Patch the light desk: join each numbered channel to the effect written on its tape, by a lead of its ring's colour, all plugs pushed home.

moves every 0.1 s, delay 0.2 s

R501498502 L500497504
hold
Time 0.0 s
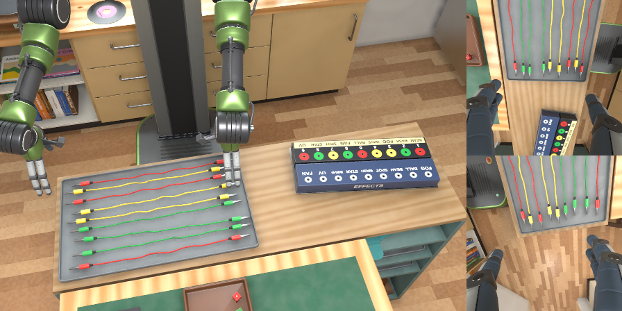C554 R370759434500600500512500401126t500425646i512574647m488574647e381675499 L496755438500600500488500599126t500575645i512426647m488426647e498653495

hold
R500499502 L501498504
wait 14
R500498501499500500500t500501500i500499500m500499500 L499498504t500499500i500501500m500501500
R495499501497499500500t500509500i500491500m500491500 L493499504498500499500t500491500i500509500m500509500e495523514
R488499500493499501500t500512500i500488500m500488500 L484501505497500497500t500488500i500512500m500512500e489537525
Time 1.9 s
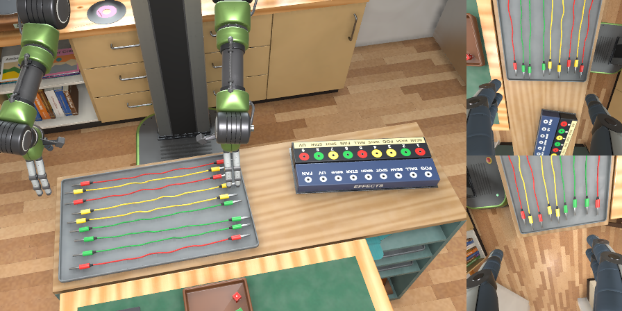C554 R369759434500600500512500401126t500425646i512574647m488574647e381674499 L496755438500600500488500599126t500575645i512426647m488426647e498654495

R475498498489498502500t500511500i500489500m500489500 L467504507493499494500t500489500i500511500m500511500e479550537
R463497497486497502500t500510499i500490499m500490499 L451505510490499491500t500489500i500511500m500511500
R452494495486497503500t500511500i500489500m500489500 L435504513486498490500t500489500i500511500m500511500
R444492496488498503500t500511500i500489500m500489500 L426501516484498489500t500489500i500511500m500511500
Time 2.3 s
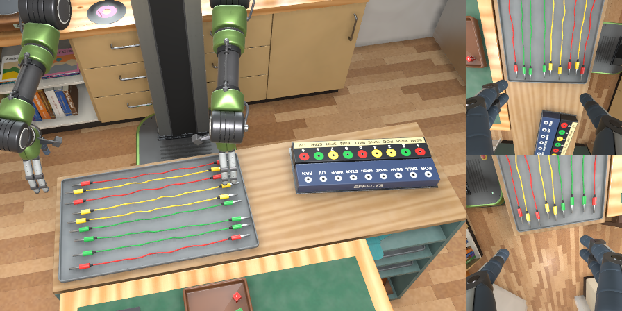C554 R366759434499600495513495401109t500436646i512562647m488562647e380677502 L492756438503600498488503599110t500564646i512437647m488437647e496663501

R442488497490498504500t500512500i500488500m500488500 L423496521482497491500t500489500i500511500m500511500
R442483499492498504500t500511498i500489497m500489497 L423491526482496492500t500489498i500511497m500511497
R444479502493498505500t500511494i500489493m500489493 L426484532482495494500t500489494i500511493m500511493
R447475505494499505500t500512488i500488487m500488487 L430478536482495496500t500488489i500512488m500512488
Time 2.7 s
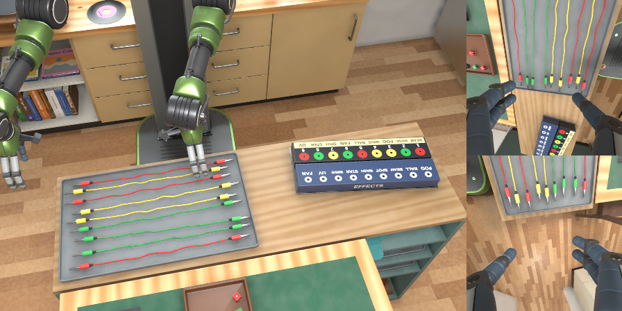C554 R351757432497598481516482403085t500448646i512550647m488550647e375681508 L472757442514597483487519597085t500552646i512449647m488449647e485677516

R451474507494499505500t500512485i500488486m500488486 L437473539484495498500t500487485i500513486m500513486
R456474508494499505500t500511489i500489490m500489490 L444471538486496500500t500489489i500511490m500511490
R465478507495499505500t500511494i500489495m500489495 L456474532489497501500t500489494i500511495m500511495
R475484506496499504500t500510498i500490499m500490499 L468480524492498501500t500490498i500510499m500510499
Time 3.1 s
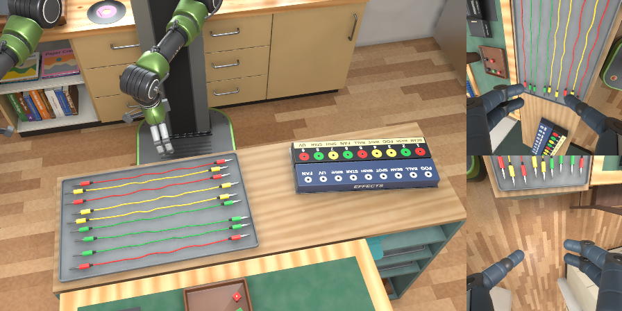C554 R334751432493596474519476405054t500464635i512534635m488534635e370682511 L449751451521591466484538591054t500537636i512465636m488465636e478686532

R486490504t500512500i500489500m500489500 L482488515t500488499i500512499m500512499
Rt500506497i500496498m500496498 L492494508t500496498i500503499m500503499
Rt500502500i500497500m500497500 L498497503t500489494i500508496m500508496
Rt500504498i500497499m500497499 Lt500498499i500501499m500501499
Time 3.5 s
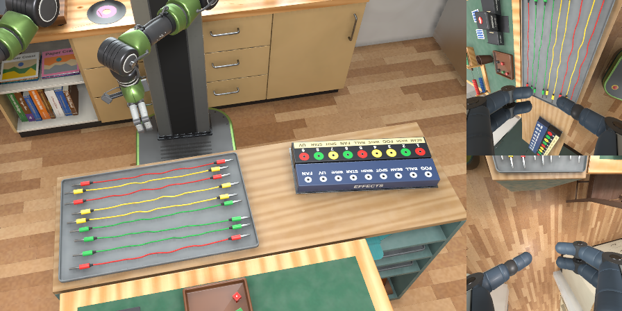C554 R324745433490595470521472406029t500476630i512522631m488522631e368683513 L437745459522588457481547586029t500524630i512478631m488478631e475690540

Rt500512495i500491497m500491497 Lt500491497i500507498m500507498
Rt500501500i500499500m500499500 Lt500501503i500501502m500501502
Rt500507497i500494498m500494498 Lt500497499i500503500m500503500
Rt500496504i500502502m500502502 Lt500503503i500499502m500499502
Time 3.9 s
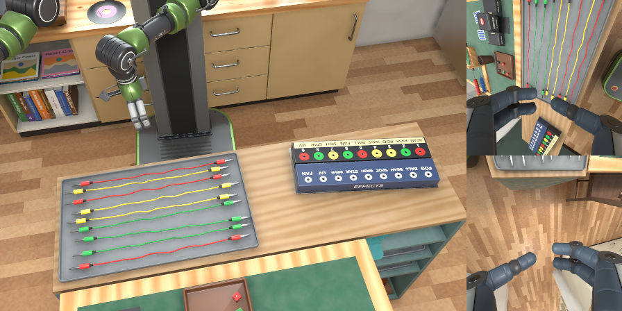C554 R323745433489595470521472406018t500483627i512517630m488517630e368683514 L437744459522587457481547586017t500517627i512483629m488483629e475690541

R502498501 L501499502i500499501m500499501
R502498502 L502499502
hold
Rt500499500
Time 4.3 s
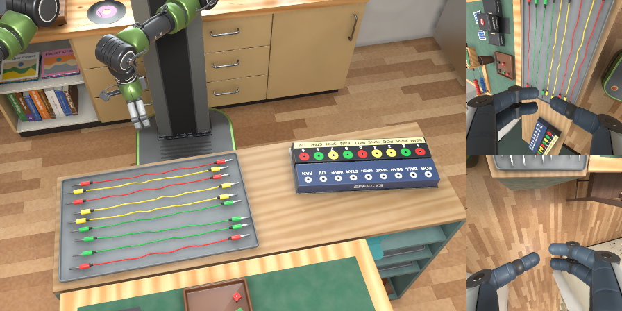C554 R323745434489595470521472406014t500484628i512515630m488515630e368683514 L436744459522587457481547586016t500517629i512484630m488484630e475690541

hold
hold
B500503500
B502512500
R502498501 B504526499
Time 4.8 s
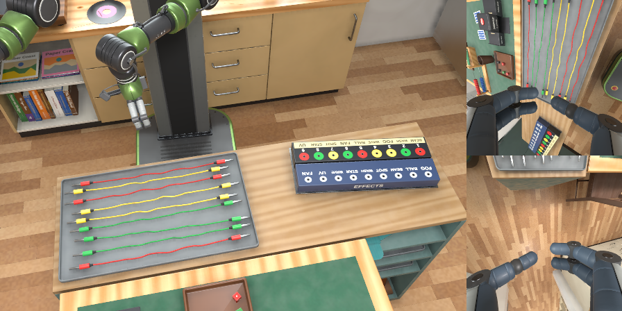C554 R324745434489595470521472406017t500482629i512516630m488516630e368683514 L437744460522587457481547586017t500518630i512484630m488484630e475690541

B507539499
B508551499
B509559499
B510564498
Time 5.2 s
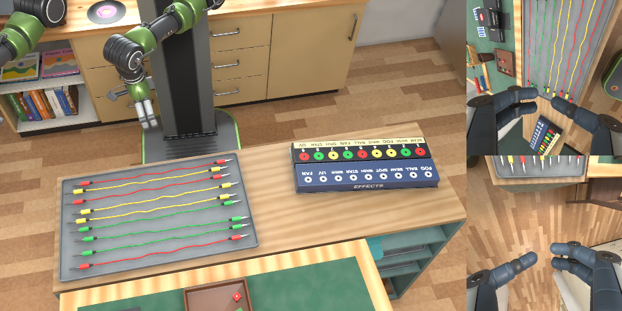C554 R331745434490595470521472406017t500482629i512516630m488516630e377684514 L444744459523587457481547586017t500518630i512484630m488484630e485690541

B511565498
B510563499
B509557499
B508549499
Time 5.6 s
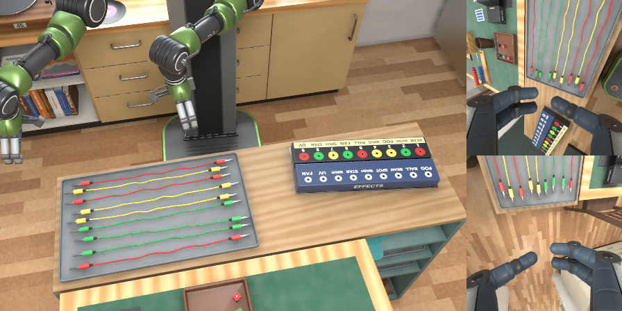C554 R359744433489595470521472406017t500482629i512516630m488516630e402683513 L472744458522588457481547586017t500518630i512484630m488484630e510690540

B506539499
B504527499
B502513500
hold
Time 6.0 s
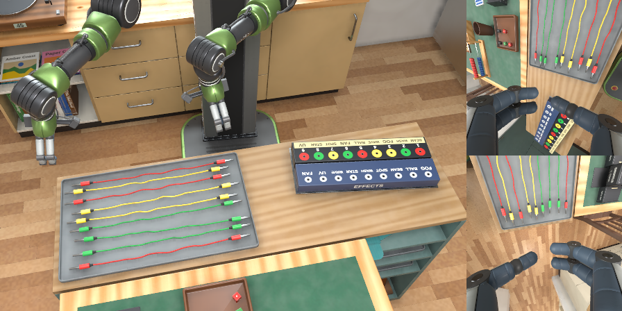C554 R379744432489595470520472406017t500482629i512516630m488516630e423683512 L493744457521588457482547586017t500518630i512484630m488484630e531690539

hold
hold
L500499501
hold
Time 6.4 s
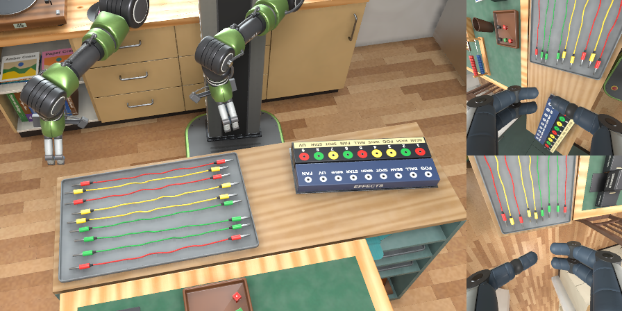C554 R382744433489595470520472406017t500482629i512516630m488516630e427683512 L495744457522588457482547586017t500518630i512484630m488484630e535690538

hold
hold
hold
hold
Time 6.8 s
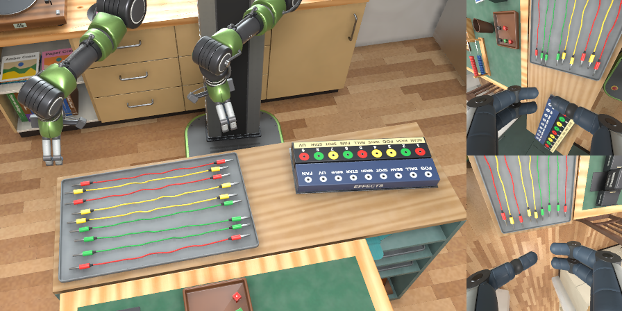C554 R382745432489595470520472406017t500482629i512516630m488516630e427683512 L495744457522587457482547586017t500518630i512484630m488484630e535690539

hold
R501501501 L501501501
R502504501e500505498 L502505501e500506499
R503510501e500511498 L503512501e500512499
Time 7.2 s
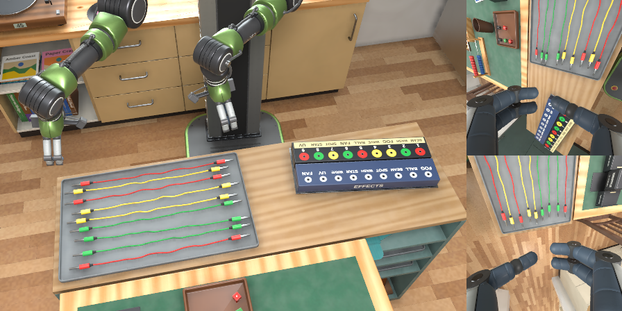C554 R382745432489595470520472406017t500482629i512516630m488516630e427683512 L495744457522587457482547586017t500518630i512484630m488484630e535690538

R502517502e500519498 L502519502e499519499
R501524501e499523498 L501524501e499524498
R500531501e499526498 L500530501e499527499
R500533501e499528498 L500533501e499528498
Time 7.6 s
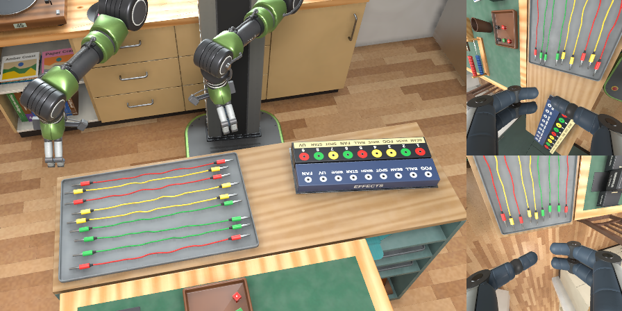C554 R382747432489595470520472406017t500482629i512516630m488516630e427686512 L495747457522587457482547586017t500518630i512484630m488484630e535693538

R501533501e500528498 L501533501e499529499
R501530502e500528499 L501531501e500529499
R502529502e500528499 L502530501e500529499
R501527502e500528499 L501528501e499528499
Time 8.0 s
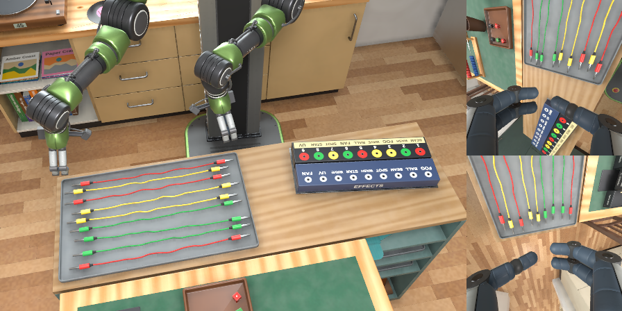C554 R382757432489595470520472406017t500482629i512516630m488516630e427695512 L495757457522588457482547586017t500518630i512484630m488484630e535701538

R501528501e499528498 L501529501e499528498
R501527501e499528498 L501528501e499529498
R501528501e499528498 L501529501e499529499
R501527501e499528498 L501527501e499529499
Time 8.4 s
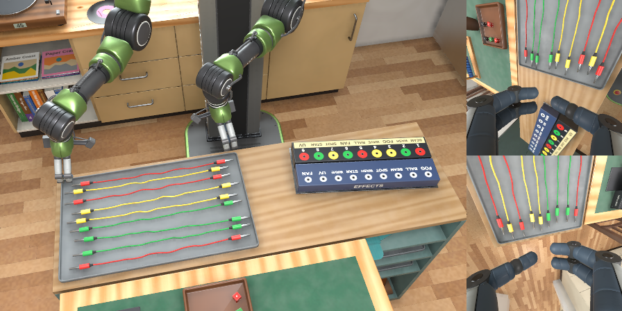C554 R382767433489595470520472406017t500482629i512516630m488516630e427704512 L495766457522587457482547586017t500518630i512484630m488484630e535710538

R501528501e499528498 L501528502e499529499
R501528501e499528498 L501529502e499529499
R501527501e499528498 L501528502e499529499
R501527501e499528498 L500528501e499529498
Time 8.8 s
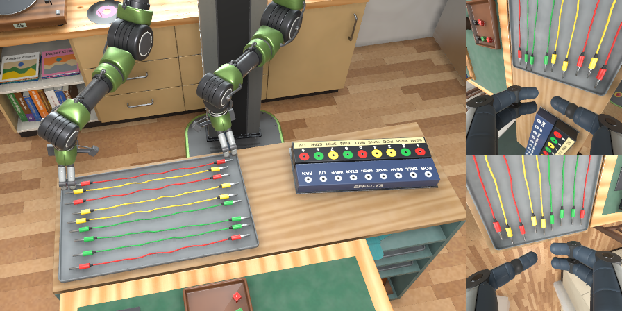C554 R382776432489595470520472406017t500482629i512516630m488516630e427713512 L495775457522587457482547586017t500518630i512484630m488484630e535719538

R501529501e499529499 L500529501e499529498
R501528501e499529499 L500529501e499529498
R501528501e499529499 L501529501e499529499
R501528502e499529499 L501528501e499529499
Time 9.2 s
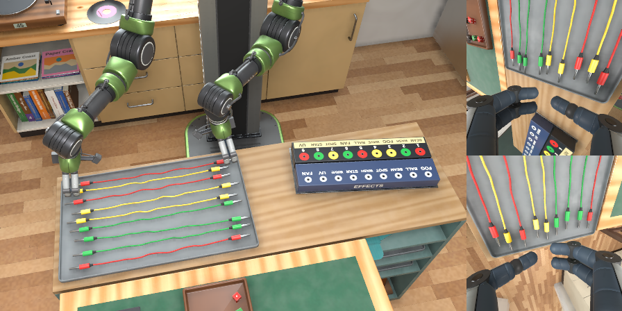C554 R382784432489595470520472406017t500482629i512516630m488516630e427721512 L495784457522587457482547586017t500518630i512484630m488484630e535728538

R500529502e499529499 L501529501e500529499
R500528502e499529499 L501528501e499529499
R500525501e499529498 L501526501e499529498
R501520501e500527498 L501521501e499527498
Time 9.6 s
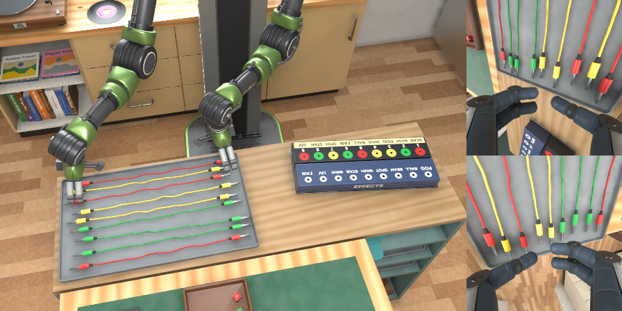C554 R382794433489595470520472406017t500482629i512516630m488516630e427731512 L495793457522587457482547586017t500518630i512484630m488484630e535737538

R501513501e500520498 L501514501e499520498
R501507501
hold
hold
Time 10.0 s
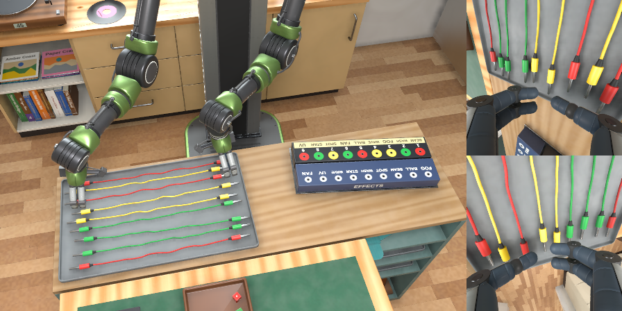C554 R382801433489595470520472406017t500482629i512516630m488516630e427739512 L495800457522588457482547586017t500518630i512484630m488484630e535746538

R501500501
hold
hold
R502502500 L499503499502500501500
R503506499501500500500 L498507498505500501500
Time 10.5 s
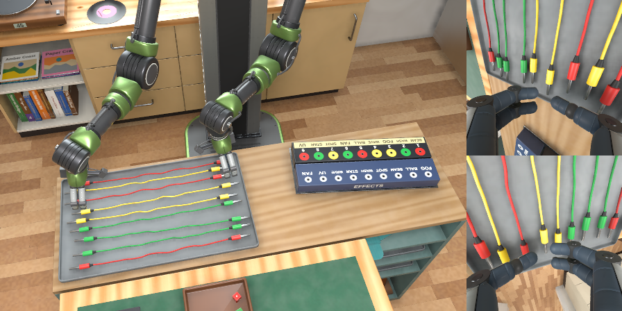C554 R382802433489595470520472406017t500482629i512516630m488516630e427740512 L495801458522587457482547586017t500518630i512484630m488484630e535747538

R504511498502500501500 L496512495509500502500
R505515497503500501500 L494516494512500502500
R506517497504500501500 L493519493514500503500
R507518497504500501500 L493520493514500503500
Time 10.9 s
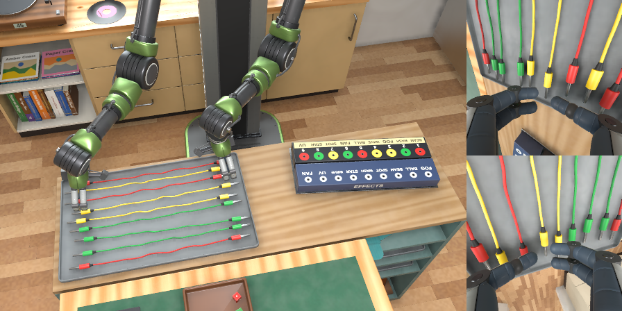C554 R382804432489595471520473406017t500482629i512516630m488516630e427740511 L494803457521590462481542589017t500518630i512484630m488484630e534746536

R506517497503500501500 L493519493514500504500
R506516499503500501500 L494517495513500503500
R504512503503500501500 L495512499511500503500
R501507507504500501500 L496508504509500502500
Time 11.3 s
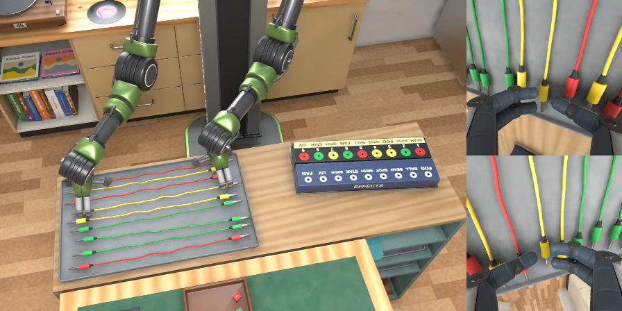C554 R384810431488596475520477405017t500482629i512516630m488516630e427738508 L492810454518595476480528594017t500518630i512484630m488484630e530740527

R500504509506500501500 L498505506508500502500
R499502509508500502500 L499505506509500502500t500502501
R500502504511500502500 L501505502510500502500
R501502500512500503500 L501505500511500503500t500504502
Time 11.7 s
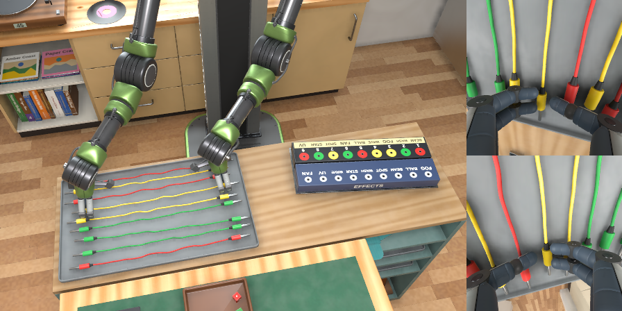C554 R384812432487597479521482404017t500482629i512516630m488516630e427736506 L490812455516598486480517596015t500516628i512484630m488484630e527734519

L502504499509500502500t500505503
Lt500505503
Lt500505503
R501500502501500500500
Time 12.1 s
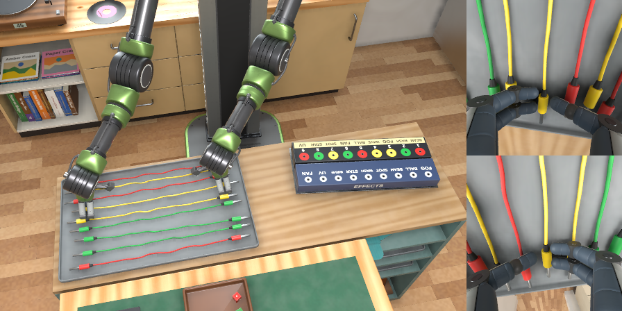C554 R384813433484598490521493402018t500482629i512517630m488517630e425730499 L490813455513599497479506598016t500517629i512484630m488484630e525726511

Li500498501
Rm500501501
hold
Li500498501
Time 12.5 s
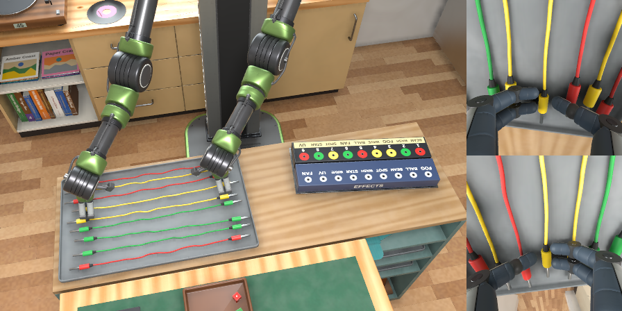C554 R384813433484598491521494402018t500482629i512517630m488517630e425729498 L490813455513599498479505598018t500519630i512484630m488484630e524723509

hold
Rt500504500i500496500m500496500 Lt500497501i500503501m500504500
R501501502t500505500i500495500m500495500 Lt500495500i500504501m500505500
Rt500505500 L503502503t500495500i500504500
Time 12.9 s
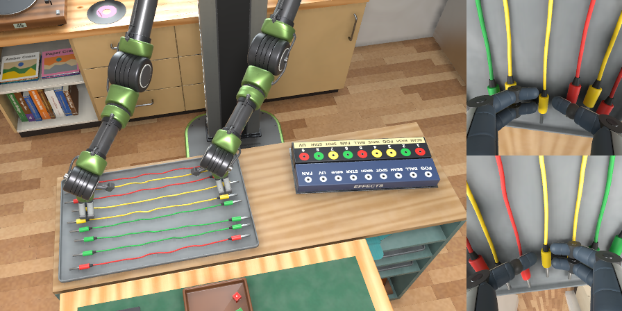C554 R384813433484598491521494402018t500482629i512517630m488517630e425729498 L490813455513599498479505598018t500519630i512484630m488484630e524723509

R502502502t500505500i500495500m500496500 L503502502t500495500i500505500m500505500
Rt500500501i500498500m500501501 Lt500495500i500505500m500499500
Rt500503498i500498499m500499500 Lt500500499i500505500m500499500
R501503502t500504497i500497498m500497499 L503503501t500496497i500503498m500504498
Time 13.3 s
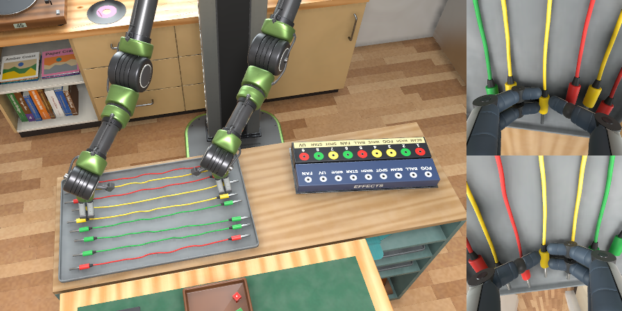C554 R384813433484598491521494402008t500487630i512512631m488512630e425729498 L490813455513599498479505598009t500514630i512488631m488488631e524724510

Lt500488491i500509493m500511494
Lt500480486i500514490m500517491
Lt500480485i500516490m500517490
Rt500504498i500496498m500497499 Li500516490
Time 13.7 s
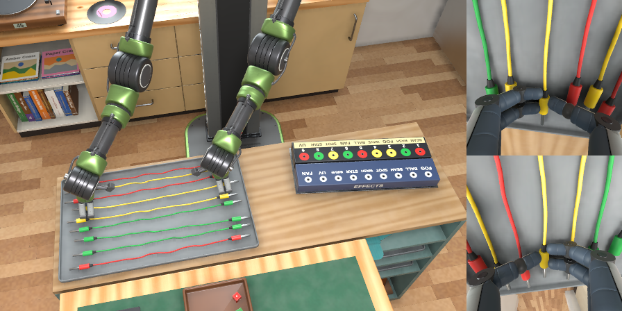C554 R384813432484598490521494402007t500488629i512512630m488512630e425729498 L491814455513599498479505598006t500512628i512490630m488488630e524723509

hold
Rt500505498m500496499 Lt500483488
hold
Rt500506497i500495497m500495498
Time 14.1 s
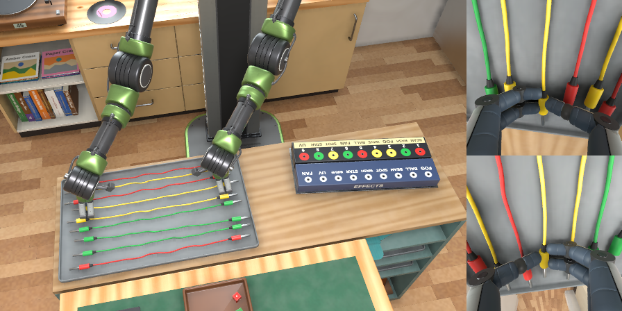C554 R384813432484598490521494402007t500488629i512512630m488512630e425729498 L491814455513599498479505598003t500509625i512489630m488488630e524723509

R501499501500500500500
Rt500507496i500494497m500494497
hold
Rt500507496i500493496m500493496
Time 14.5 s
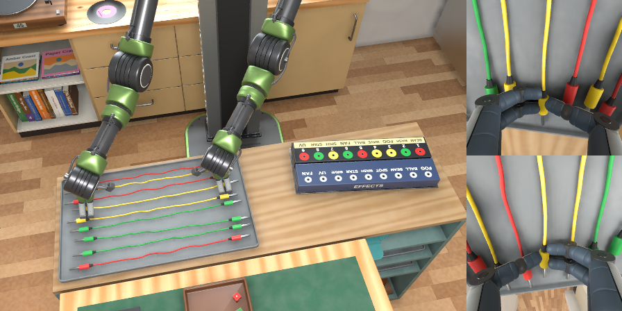C554 R384813432484598490521493402007t500488629i512512630m488512630e425729498 L491814455513599498479505598003t500509625i512489630m488488630e524723509

R501499501500500500500
hold
Rt500508496i500491496m500492496
hold
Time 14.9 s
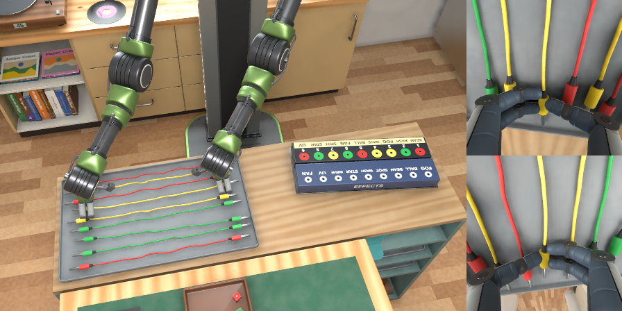C554 R384813432484598490521493402006t500489628i512512631m488512630e425730498 L491814455513599498479505598003t500509625i512490630m488488630e524724509

Rt500509495i500491495m500491495
hold
Rt500510495i500490494m500490494
hold
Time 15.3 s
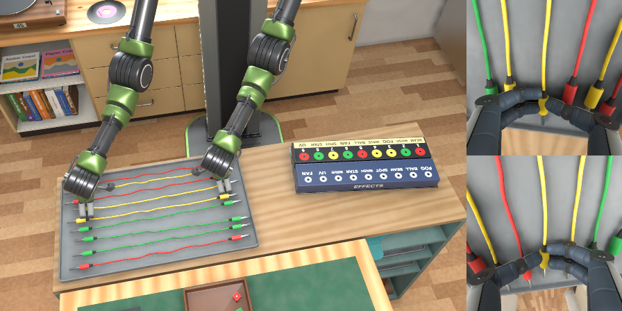C554 R385813432484598490521493402005t500489628i512511631m488512630e425730498 L491814455513599498479505598003t500509625i512490630m488488630e524724509

Ri500489493m500489493
R501499501t500506497i500494496m500494496
Rt500501500i500499500m500499500
Rt500498500i500501500m500501500
Rt500497500i500503500m500503500
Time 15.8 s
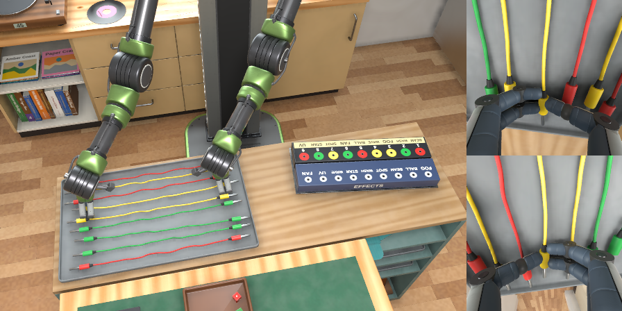C554 R385813432484598490521493402005t500489628i512511631m488512630e425730498 L491814455513599498479505598003t500509625i512490630m488488630e524724509

Rt500496500i500504500m500504500
Rt500497500m500504500
Ri500503500m500504500
hold
